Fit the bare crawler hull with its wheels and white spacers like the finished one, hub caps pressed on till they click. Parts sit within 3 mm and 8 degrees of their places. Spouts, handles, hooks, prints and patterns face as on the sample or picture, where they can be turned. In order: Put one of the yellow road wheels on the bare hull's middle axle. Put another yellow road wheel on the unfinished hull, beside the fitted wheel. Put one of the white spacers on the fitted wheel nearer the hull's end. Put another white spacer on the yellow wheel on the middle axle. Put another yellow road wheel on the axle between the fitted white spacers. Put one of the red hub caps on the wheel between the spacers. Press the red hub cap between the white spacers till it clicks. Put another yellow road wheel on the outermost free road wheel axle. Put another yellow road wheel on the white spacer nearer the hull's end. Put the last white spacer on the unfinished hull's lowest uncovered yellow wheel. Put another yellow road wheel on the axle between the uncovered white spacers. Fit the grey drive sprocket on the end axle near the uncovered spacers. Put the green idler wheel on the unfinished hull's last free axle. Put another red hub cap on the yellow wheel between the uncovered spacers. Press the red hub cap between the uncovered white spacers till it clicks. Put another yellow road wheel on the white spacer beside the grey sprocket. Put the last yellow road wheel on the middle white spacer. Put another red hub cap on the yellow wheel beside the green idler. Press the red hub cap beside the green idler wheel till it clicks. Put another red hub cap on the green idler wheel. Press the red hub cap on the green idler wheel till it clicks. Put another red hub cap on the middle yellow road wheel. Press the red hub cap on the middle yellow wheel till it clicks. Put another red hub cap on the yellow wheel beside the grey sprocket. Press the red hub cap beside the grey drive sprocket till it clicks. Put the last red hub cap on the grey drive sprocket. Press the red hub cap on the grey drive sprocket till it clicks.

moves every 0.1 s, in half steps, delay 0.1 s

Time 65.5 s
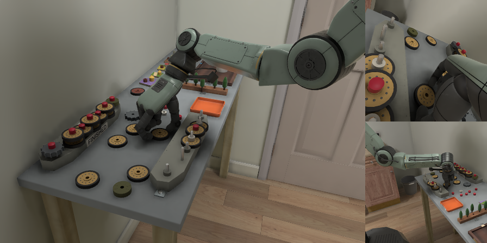C530 R488614426500600500422500438029t521523630i522589631m508552581r486549572e568545388

R511456477500508500500
R517454463500514500500m500501497r500501497
R523456451500518500500
R528460440500520500500
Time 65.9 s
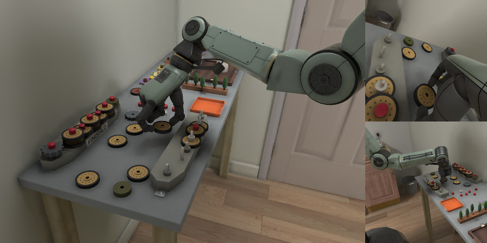C530 R492604418500600501416500446029t521523630i522589631m508553577r486550568e576551379

R530462433499524498500m500501498r500502499
R533468426499526498500
R536480421498528501500
R534492425498528501500
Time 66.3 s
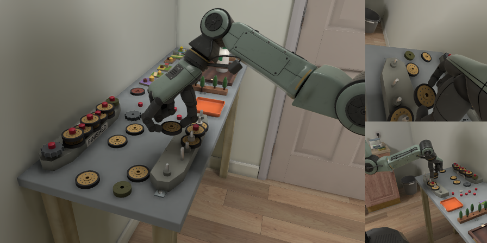C530 R499597403499600501407500463030t521523630i522589631m508554575r486552567e589558364

R529500434499524498500
R522506449499518498500
R513510471500510500500
R506510488500504500500
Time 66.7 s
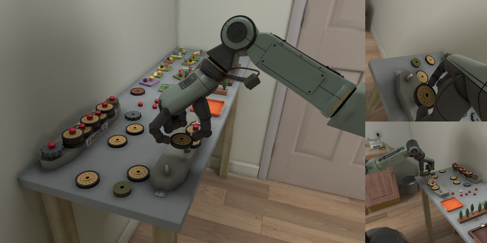C530 R504598392500600501403500476030t521523630i522589631m508554575r486552567e598560355

hold
R502502499
hold
hold
R498502501496500498500
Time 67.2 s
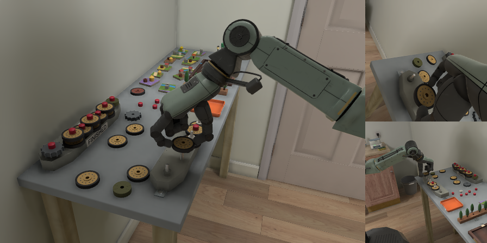C530 R504598391500600501403500477030t521523630i522589631m508554575r486552567e600560353

R497504502494500495500
hold
R498502501499500498500
R502506499
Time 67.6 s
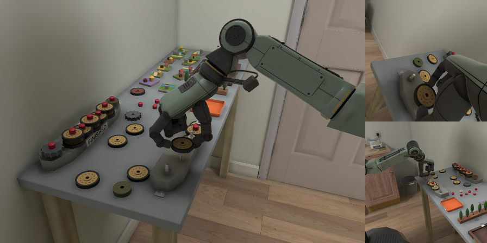C530 R504599391503600498403502477030t521523630i522589631m508554575r486552567e598560355

R502510499
R500516500
R498518501
R500518500
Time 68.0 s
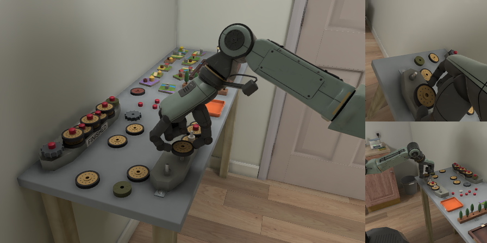C530 R504602391503600497403502477030t521523630i522589631m508554575r486552567e599560355

R502516499
R500516500
R500518500
R500516500
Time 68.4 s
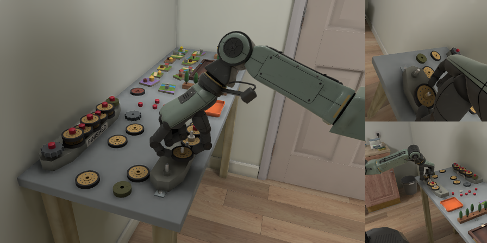C530 R504606391503600497403502477030t521523630i522589631m508554575r486552567e599560354

R500512500t500504499i500497500
R500510500t500501500i500499500
R500506500t500500501i500501500
Rt499499502
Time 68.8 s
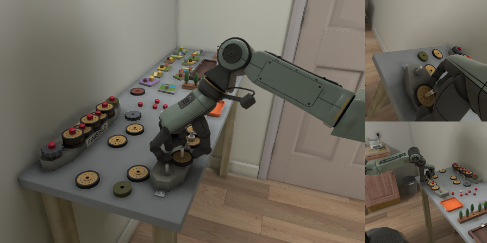C530 R504609391503600497403502477030t521523631i522590631m508554575r486552567e600560354

Rt498499502i500501501
Rt497499503i500501502
R500502500t498500502
Rt501500502
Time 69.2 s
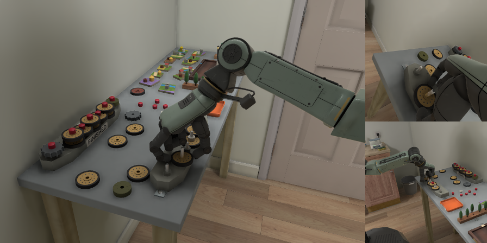C530 R504608391503600498403502477033t519521633i522591632m508554575r486552567e600560354

Rt502500500
R500498500t500499502i498503504
R500490500t500499502i498503505
R498482501i499503505
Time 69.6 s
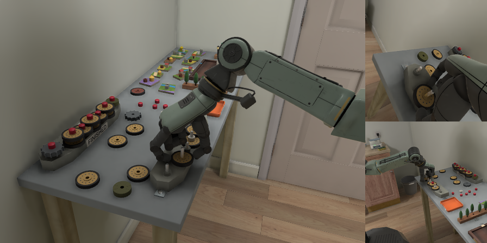C530 R504608391502600497403502477034t520520635i521592634m508554575r486552567e600560354

R498476504501500502500t501500500
R489468515502500503500t501500499m500499506r500498505
R474462532502498503500t500499499i500499499m500499507r500497508
R458464551m500500507r500497509
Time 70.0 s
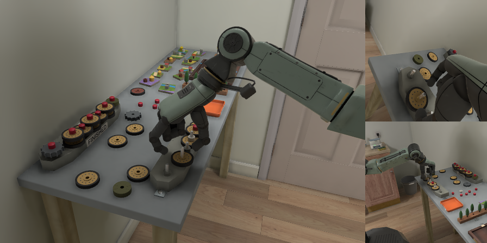C530 R501601395500600499403500476035t521520635i521594638m508553580r486550572e596560357

R445474567503496500500m500500507r500499506
R438486575503496500500m500500507r500499505
R437494576501496502500r500500503
R438500578501496502500m500500503
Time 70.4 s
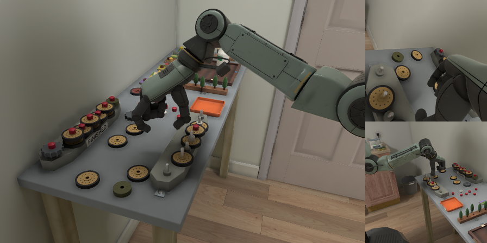C530 R488597411500600500404500473035t520519635i520593637m508553588r486548579e581555370

R438504578501496502500
R440514571500496500500m500500501
R447526563
R457530554501498502500
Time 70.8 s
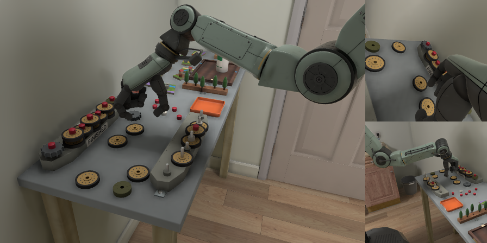C530 R475600427501600499404501471035t520519635i520593637m508553589r486549580e567546384

R471528538
R482522523
R492512509
hold
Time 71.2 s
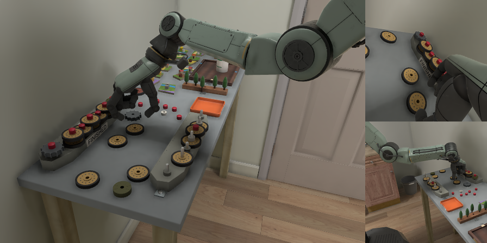C530 R470605433500600499405500470035t520519635i520593637m508553589r486549580e561541390

hold
R502524499
R502546499
R500550497
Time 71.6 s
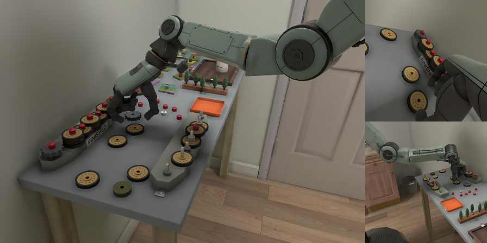C530 R470610432500600500405500470035t520519635i520593637m508553589r486549580e561541390

R500540500t501502497i501499497
R500528500t502505493i502496493
R500518500i501495494
R500516497500498500500t501504497i501495497
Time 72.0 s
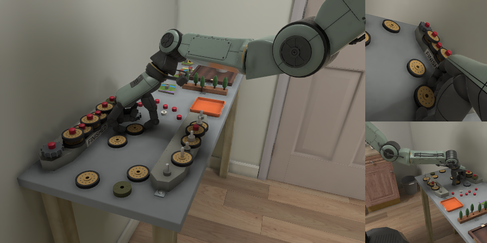C530 R470616432500600500405500470030t521523630i522591631m508553589r486549580e560540391

Rt500499503i500498502
Rt499501503i500497502m500500497r500500497
R502508499t499503502i500495501m500500496r500500496
Rt499504501
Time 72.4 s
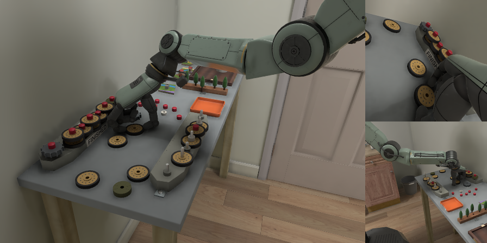C530 R470616432500600500405500469030t522522631i522590631m508553588r486549578e560539391

Rt500505499i501495498m500500496r500500497
R503506500t499505499m500500496r500500497
R503498500
R506488498500502500500m500500496r500501497
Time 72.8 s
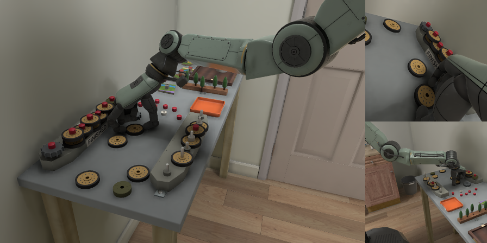C530 R470616432500600500405500469029t521523630i522589631m508553583r486549574e560540391

R513478498500504500500
R529468496500506500500m500500496r500501497
R545460494500510500500
R557458493500514500500m500501497r500501497
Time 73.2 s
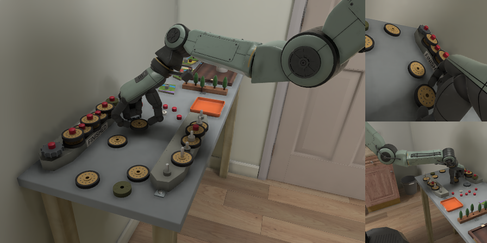C530 R476609432500600500403500474029t521523631i522589631m508553578r486550570e567546386

R567458493500516500500
R573458491499518498500
R582460490499520498500t501505499m500501499r500501499
R586464489499522498500
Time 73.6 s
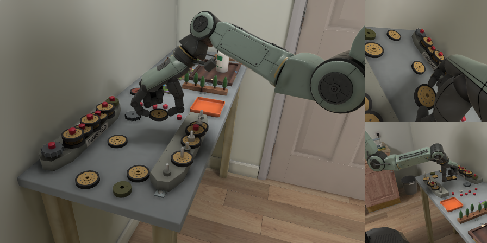C530 R490601430499600501401499486030t521523631i522589631m508554577r486551568e577552379

R591478488499522498500
R586492489499522498500
R576502492499518498500
R558506495499514498500
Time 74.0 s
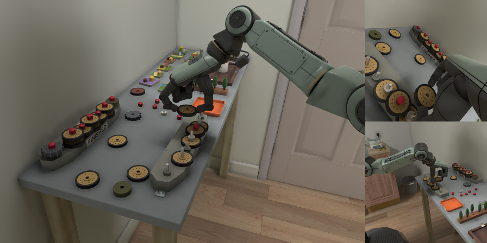C530 R509597427499600500400499503030t521523631i522589631m508555576r486551568e591558367

R535510497499510498500
R516510498
R507506500
hold
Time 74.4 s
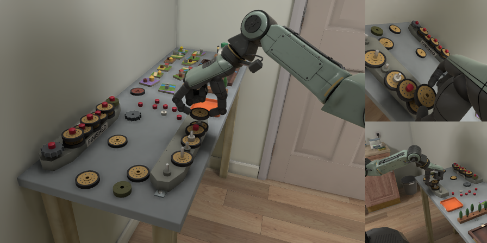C530 R516598427499600500400499508030t521523631i522589631m508555576r486551568e597559362

hold
R498502501498500497500
R498502501494500495500
R498502501
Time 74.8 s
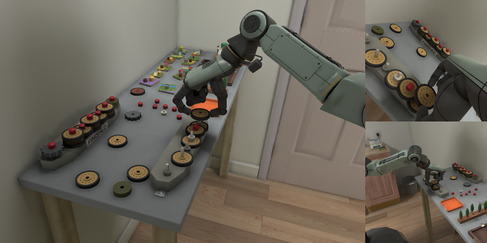C530 R516599427502600498400502508030t521523631i522589631m508555576r486551568e596559363

R500502500499500498500
R500506500
R500510500
R500514500
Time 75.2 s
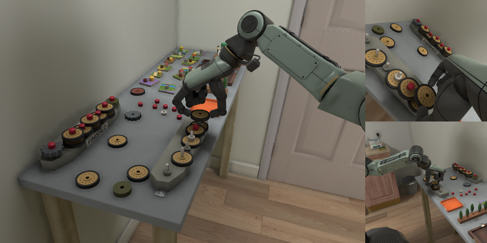C530 R516600427502600497400503508030t521523631i522589631m508555576r486551568e595559364

R500514500
R500512500
R500510500t500504499i500497499
R500508500t500501500i500499500
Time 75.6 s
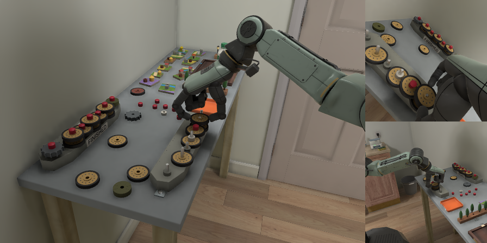C530 R516603427502600497400503508030t521523631i522589631m508555576r486551568e596559363

R500506500t500500501i500500501
Rt500499502i500500502
Rt498500502i500501503
Rt499499503
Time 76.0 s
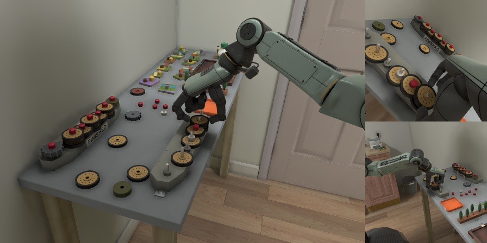C530 R516604427502600497400502508032t521521632i522591633m508555576r486551568e596559363

Ri499501502
hold
hold
R500494500i500500501m500499503r500499502
R500486500t501499501i500501502m500498508r500498506
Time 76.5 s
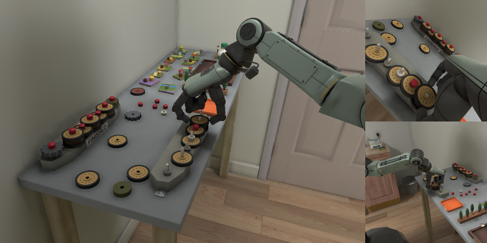C530 R516604427502600497400503508034t520521635i521592635m508555576r486551568e596559363

R498482501501500502500m500498509r500497508
R496480505t500498500m500499509r500498508
R484478519501498502500i500501500m500500506r500499506
R467478536504498502500t500501496i500499497m500500504r500500504
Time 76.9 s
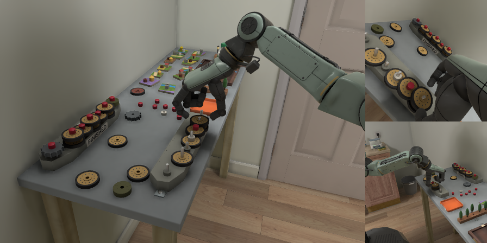C530 R515600428501600498400502508034t521519635i521593637m508552586r486548577e595559364

R453486554504496502500t502506494i501496494
R442496567501494502500t502509494i502492494m500500501
R437504573501494502500t501511497i501490497
R439510572501496502500i501490499
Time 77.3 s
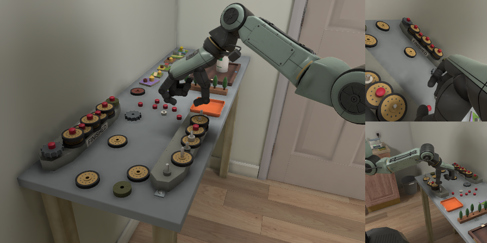C530 R502598443500600499400500504023t522527629i522586631m508552589r486548579e584553379

R445520567501496502500t500505500i500495500
R449530559503496500500i501495500
R461532546t500500499
R474528529501498502500t500501500
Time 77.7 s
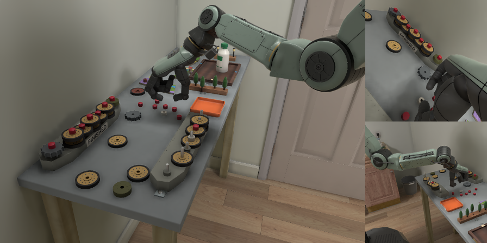C530 R492603455501600500400501501014t522532629i523579631m508552589r486548579e575547390

R488518514t500502500
Rt501500500i500498500
Rt500502499i500496499m500500498r500500498
Rt500501500i499500500m500500501r500500501
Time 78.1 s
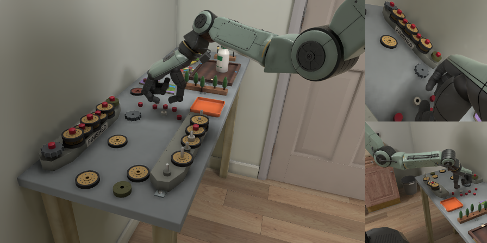C530 R490606458500600500400500500012t522533629i524576631m508552589r486548579e572543394

R500502500t500502500i500501500m500500501r500500501
R498518501r500500501
R498538501
R500544500
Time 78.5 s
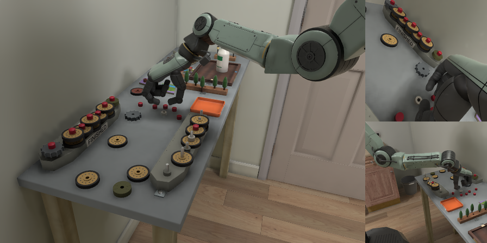C530 R489608458500600500400500500010t522535629i524577631m508552590r486548580e572543395

R500540500t500501500i500499500
R500528500t500504500i500495500
R500516500t500505500
R500508500i501495500
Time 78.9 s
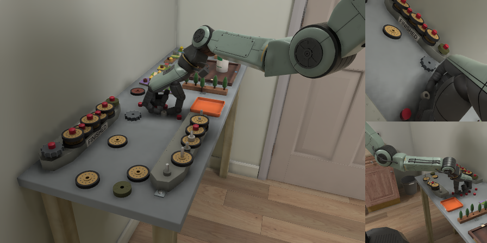C530 R489616458500600500400500500005t522538629i524573630m508552590r486548580e571542396

R502504499i501495500
Rt500498500i500499500m500500499
Rt500500498i500498498m500500497r500500497
Rt500502498i500498498m500499496r500500496
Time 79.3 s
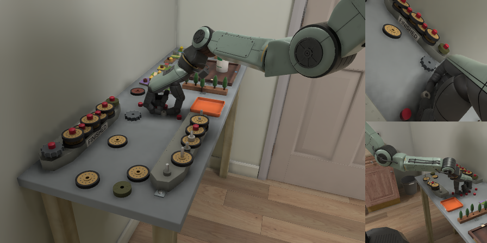C530 R489616458500600500400500500005t522538629i524571630m508552589r486548579e571542396

Rt501505498i501496499m500500496
R500496500m500500496r500500497
R502490499m500500496r500500497
R501484494i500496499m500500496r500500497
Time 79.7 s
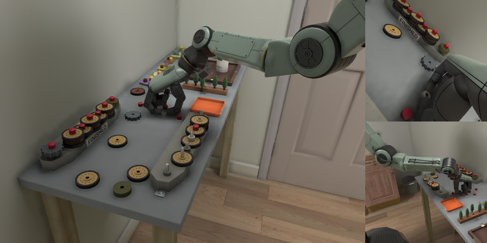C530 R489616458500600500400500500003t523540628i525571630m508552584r486549575e571543395

R502480489500504500500m500500496r500501497
R505470474500508500500m500500496r500501497
R509462458500512500500
R513458446500516500500i501496498m500501497r500501497
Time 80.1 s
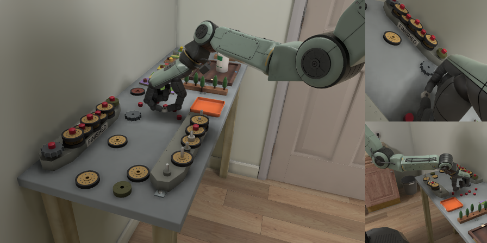C530 R490610454500600500400500505003t523539628i524571631m508552579r486549571e573546391

R514456438500520500500
R516458431499522498500
R518462423499524498500m500501498r500501498
R519464414500526500500
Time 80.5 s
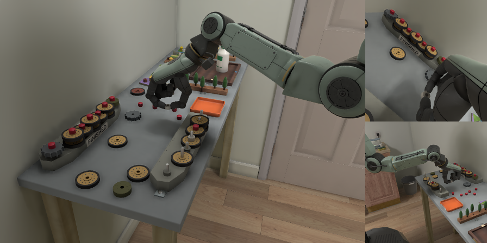C530 R494601440500600501402500520004t523539628i524571630m508553577r486550569e581553377

R520476409500528500500
R520490409499528498500
R521498410497528500500
R521500410498528501500
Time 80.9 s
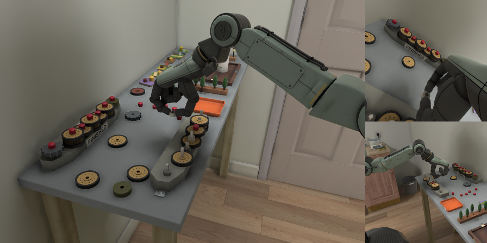C530 R499596417500600500410500543004t523539628i524571630m508554575r486551567e595559358

R521502410500528500500
R521502410499528498500
R518502420499524498500
R514506435499520498500
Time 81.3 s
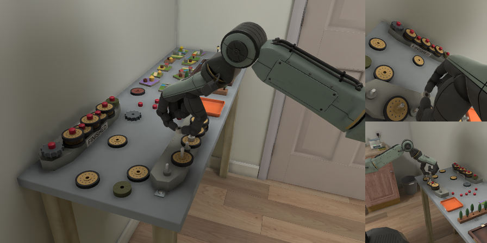C530 R503597400500600501420500559004t523539628i524570630m508554575r486551567e604560350

R510510456497514500500
R505510476498508501500
R503508490
hold
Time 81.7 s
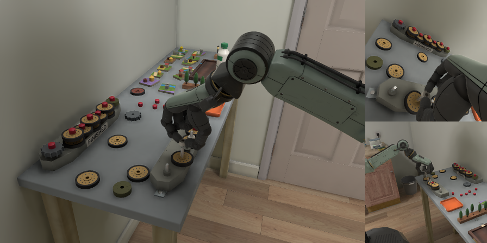C530 R505598392500600501426499567004t523539628i524570630m508554575r486551567e610560348

hold
hold
R497502500499500498500
R497506500
R498510501
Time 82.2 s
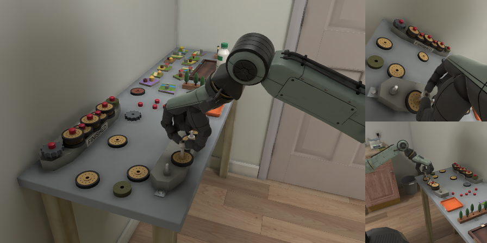C530 R505599391500600500425500567004t523539628i524571630m508554575r486551567e610560348

R500514500
R500516500
R500516500
R500516500
